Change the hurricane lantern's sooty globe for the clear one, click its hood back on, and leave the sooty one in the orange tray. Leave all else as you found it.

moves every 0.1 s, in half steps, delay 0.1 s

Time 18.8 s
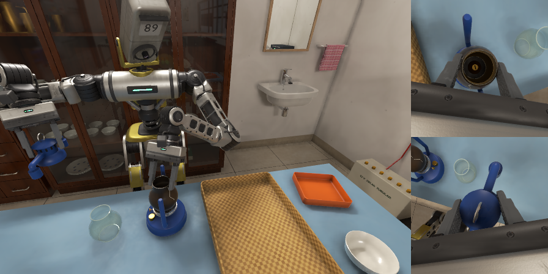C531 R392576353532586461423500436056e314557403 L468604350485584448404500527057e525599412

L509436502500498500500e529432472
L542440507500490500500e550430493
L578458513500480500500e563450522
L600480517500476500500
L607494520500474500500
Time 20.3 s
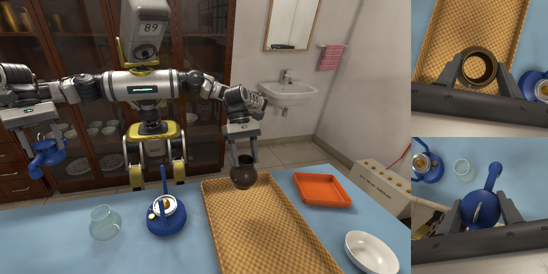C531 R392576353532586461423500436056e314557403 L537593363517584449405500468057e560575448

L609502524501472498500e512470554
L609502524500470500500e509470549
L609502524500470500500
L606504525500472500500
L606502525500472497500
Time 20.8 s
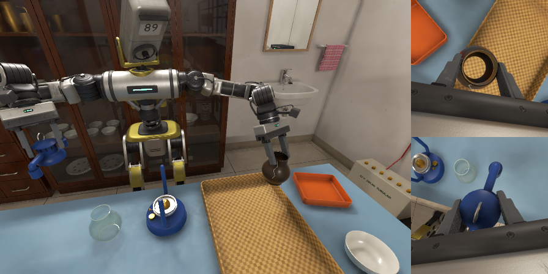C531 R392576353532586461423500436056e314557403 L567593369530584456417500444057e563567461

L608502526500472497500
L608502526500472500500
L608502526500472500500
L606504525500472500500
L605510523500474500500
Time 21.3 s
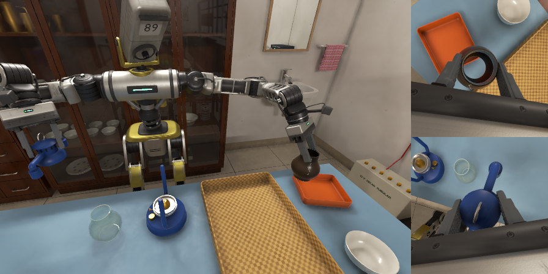C531 R392576353532586461423500436056e314557403 L595594376540584465434500425057e563562466

L600524523500476500500
L592540521500480497500
L566556515500488497500
L538564509501494498500
L519552504
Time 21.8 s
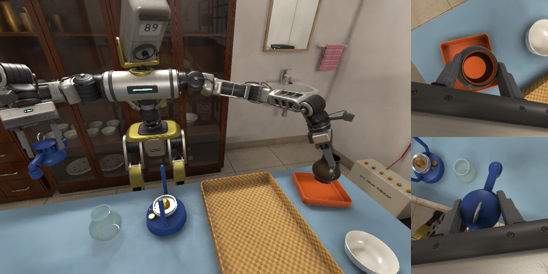C531 R392576353532586461423500436056e314557403 L618604381546584472448500415057e563567462

L509532502500500500500
L502514501
L500504500
hold
hold
L500510500
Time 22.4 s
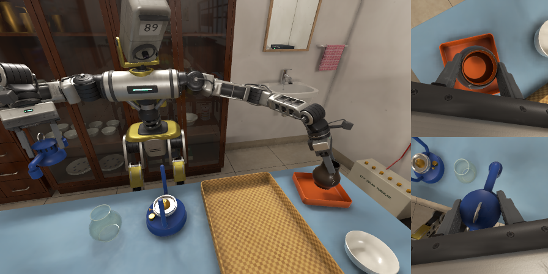C531 R392576353532586461423500436056e314557403 L620610382546584472448500414057e562569461

L500524500
L499542502
L499550502
L500542500
L500526500500500500516
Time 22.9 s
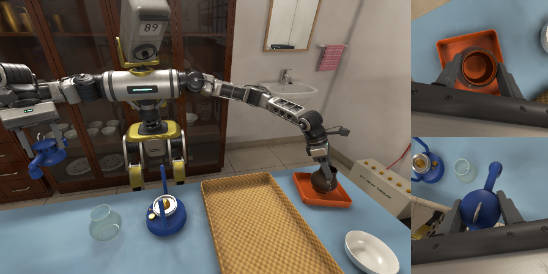C531 R392576353532586461423500436056e314557403 L620618382546584472448500414057e562571461

L500512500
hold
hold
hold
hold
L496488502
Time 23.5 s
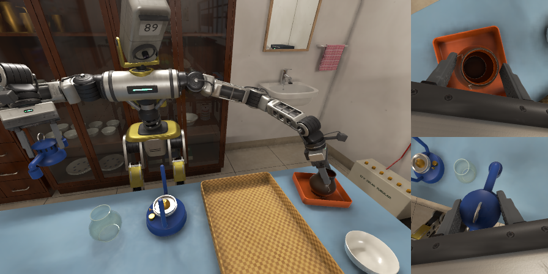C531 R392576353532586461423500436056e314557403 L620622382546584472448500414073e561572461

L492474504
L484452508
L468438506500504500500
L438440496500512500500
L411456486502518501500
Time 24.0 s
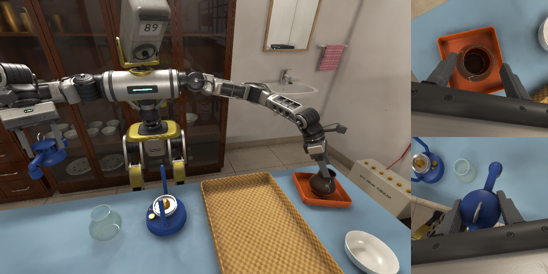C531 R392576353532586461423500436056e314557403 L616613383546584472448500415073e563567465

L396470479502522501500
L391476476502524501500
L389480475499526502500
L389482472499526502500
L390484473502524501500
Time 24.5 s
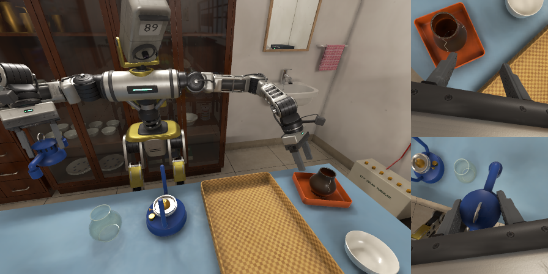C531 R392576353532586461423500436056e314557403 L590604378540584464432501427073e563557470

L389486472502524501500
L389490472502526501500
L389492475500526500500
L389496475500524500500
L388498474502524501500
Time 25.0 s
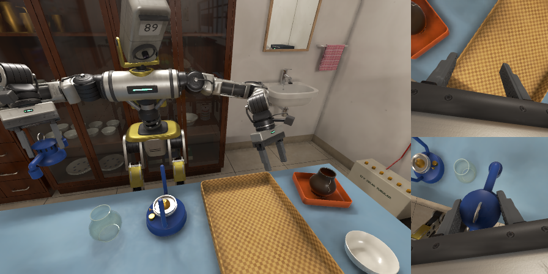C531 R392576353532586461423500436056e314557403 L560601371530585456417501444073e562568463

L388498473502524501500
L388500473499524502500
L388500473499526502500
L388500476502526501500
L388500476502524501500
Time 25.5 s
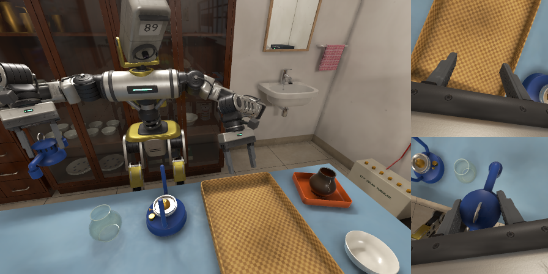C531 R392576353532586461423500436056e314557403 L527600363518585450406501467073e555583441

L386500475500524500500
L386500475500526500500e460510423
L388500476502526501500e462496427
L389500475502524501500e462486427
L388500476499524502500e455486429
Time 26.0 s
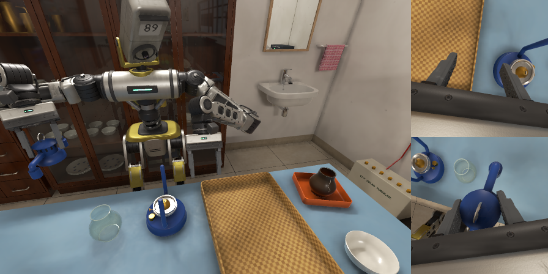C531 R392576353532586461423500436056e314557403 L500600357508585449401501487073e546586425

L388502476499526502500e447492433
L388500476502526501500e436502435
L388502476502524501500
L387506478500524500500
L387512478500526500500
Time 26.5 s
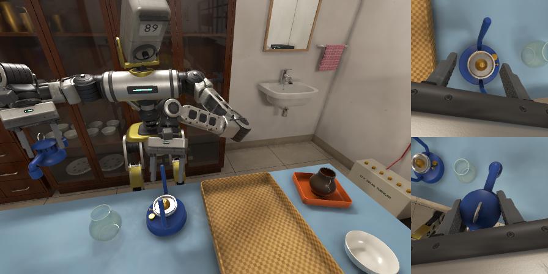C531 R392576353532586461423500436056e315557403 L470600351496586449400501509073e531585406

L390516477499524502500
L391522479500524503500
L394528478502524501500
L404530481500522500500
L419528485499520502500
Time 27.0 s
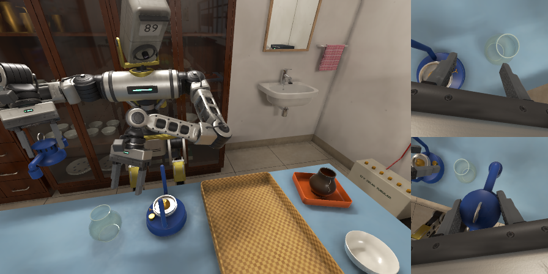C531 R392576353532586461423500436056e315557403 L440606345485586452405501531073e511585396

L444520488499514502500
L466512492499508502500
L485506496
L496502499
hold
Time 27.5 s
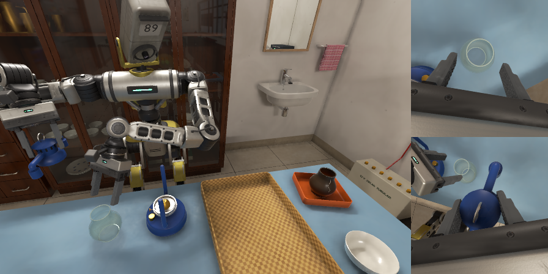C531 R392576353532586461423500436056e314557403 L427610342479586453409500542073e502585393

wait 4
L503500500
hold
hold
hold
L498504496
L496512492
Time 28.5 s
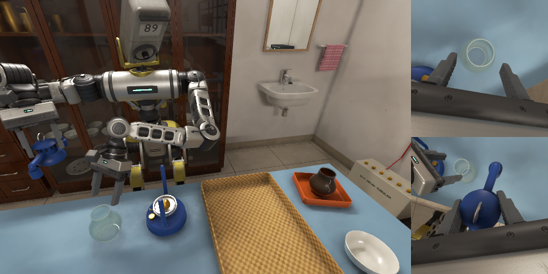C531 R392576353532586461423500436056e314557403 L427610342479586453409500541073e502585394

L492526487
L490538480
L488542479
L490538480
L494528485500502500500
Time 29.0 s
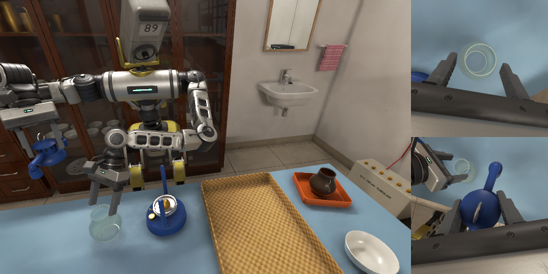C531 R392576353532586461423500436056e314557403 L425618338479586453409500541073e500587394

L496518489
hold
L498502499
hold
L500500500500500500494
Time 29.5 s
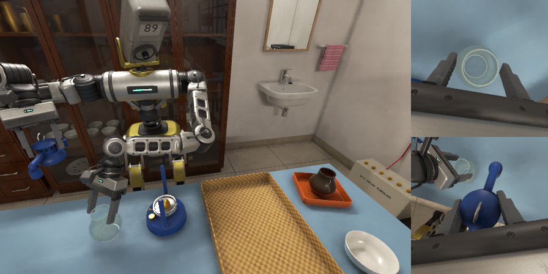C531 R392576353532586461423500436056e314557403 L424622335479586454409500542073e498589394

hold
L500500500500500500494
hold
L500500500500500500494
hold
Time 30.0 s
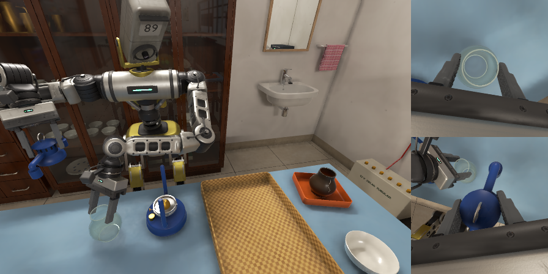C531 R392576353532586461423500436056e314557403 L424622335479586454409500542057e498589394

L500500500500500500494
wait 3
R500500500500500500504 L500490500
L500474500
L500446500
L505424504
L523414512500498500500
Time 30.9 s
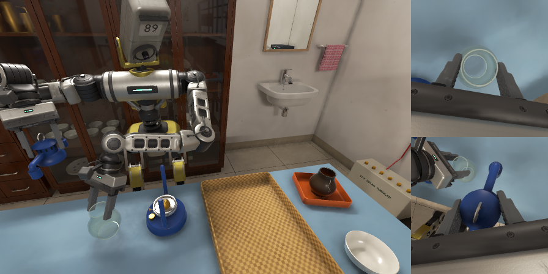C531 R392576353532586461423500436057e314557403 L424617335479586454409500542057e498586393

R500498500 L546414522500496500500
R508498493 L569424531500494500500e552482504
R516498485 L585436536500492500500e565492513
R529500472 L595454536502492501500
R537500460 L603468532502494501500
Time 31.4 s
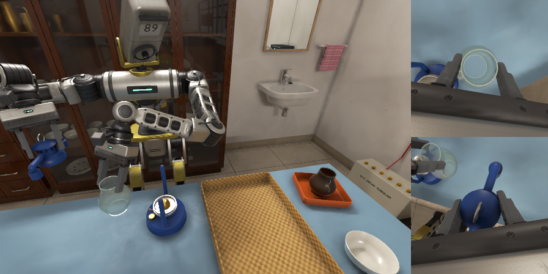C531 R394576352532586461423500436057e316558400 L437596342480586452408500539057e508580393

R546500452 L608484529501494498500
R548498449 L606498525501492498500
R550498450 L588516519
R550498450 L568532513500496500500
R548498449 L537536508
